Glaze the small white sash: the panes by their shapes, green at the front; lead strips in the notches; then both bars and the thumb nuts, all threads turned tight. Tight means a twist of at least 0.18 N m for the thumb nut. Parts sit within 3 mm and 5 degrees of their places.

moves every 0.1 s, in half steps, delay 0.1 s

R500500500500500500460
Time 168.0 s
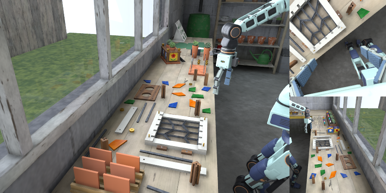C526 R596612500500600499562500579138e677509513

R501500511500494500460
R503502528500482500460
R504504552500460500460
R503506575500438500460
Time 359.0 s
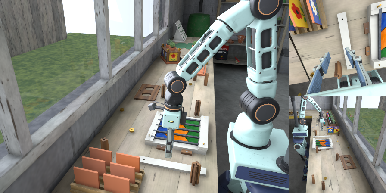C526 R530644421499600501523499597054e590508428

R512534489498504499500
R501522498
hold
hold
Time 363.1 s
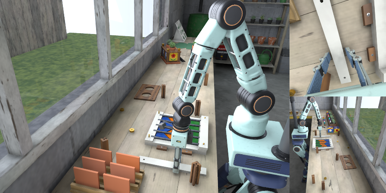C526 R538671434500600501526500597054e567518439

hold
R500500500500500500500
hold
R500500500
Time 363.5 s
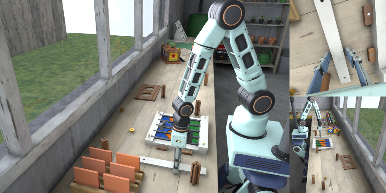C526 R538671434500600500525500597054e567518440

R500500500500500500477
R500500500
hold
hold
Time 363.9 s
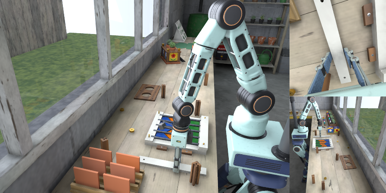C526 R538671434500600500525500597039e567518440

hold
hold
R500498500500500500491
R500492500
R497478503
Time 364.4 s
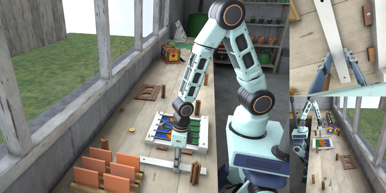C526 R538671434500600500525500597039e568518440

R484442510500504500500
R465412521500510500500
R438410537500518500500
R417426554500526500500
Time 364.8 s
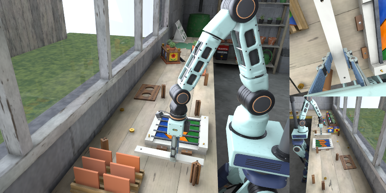C526 R530655438500600500532500595039e580512444

R406442568500534500500
R408456577500540500500
R414470590502548501500
R419484599502554501500
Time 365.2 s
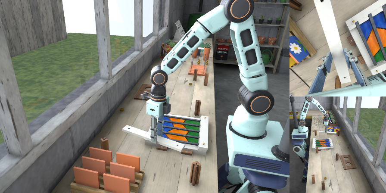C526 R511645454501600500559500581039e574514448

R434494609502562501500
R451498617500570503500
R478498624500578503500
R505500623502584501500
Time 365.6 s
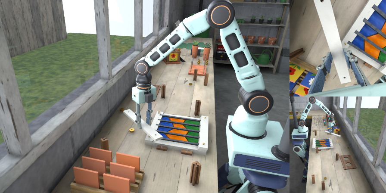C526 R500644479500600499591500541039e565520455

R544500611502588501500
R570504594502584501500
R576520565502562501500
R562542538501540498500
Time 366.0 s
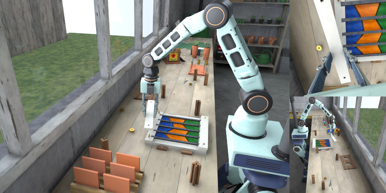C526 R513646500499600500599501483039e567519459

R534548518501520498500
R512538505
R501520498
R498506499
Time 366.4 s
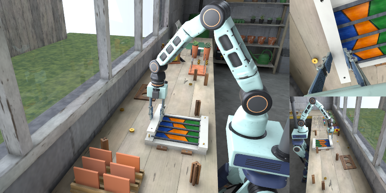C526 R517654502500600500597500474039e564521461

hold
hold
R487508503
R479516506
R483520504
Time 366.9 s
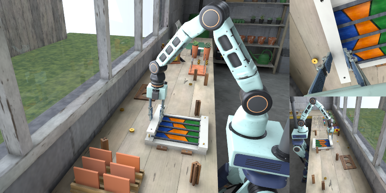C526 R515655503500600500597500475039e562523462

R496518502
R500512500
R500512500
R500514500
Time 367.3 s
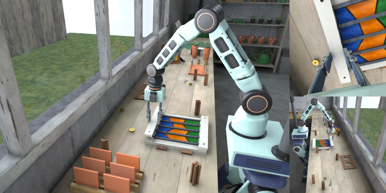C526 R514659503500600500597500475039e560525463

R500516500
R500518500
R500518500
R500510500
